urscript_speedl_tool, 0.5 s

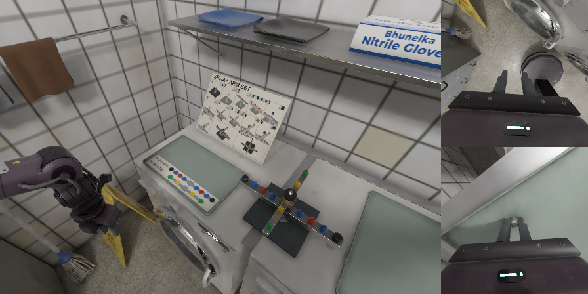R 760 649 74, 0 100 0, -92 0 -40, 17. L -333 597 267, 1 100 -1, 99 -1 -16, 30. Base. Camera 676, 0 69 73, 100 0 0

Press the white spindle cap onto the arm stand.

speedl(in_tool([-0.114, 0.162, -0.076, 0.00, 0.00, 0.00]), a=5) # right
rq_move(255) # right
speedl(in_tool([-0.001, 0.000, 0.000, 0.00, 0.00, 0.00]), a=5) # left
rq_move(186) # left
set_base([0.000, 0.000, 0.000])
